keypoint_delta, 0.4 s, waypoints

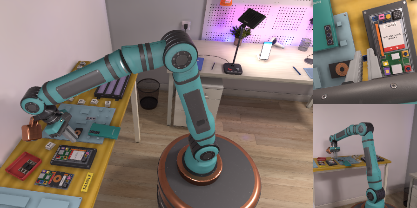R -353 752 606, 41 91 -5, -13 0 -99, 10. Camera 809, 0 67 74, 100 0 0

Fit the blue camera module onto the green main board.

R467508431500499495501499504
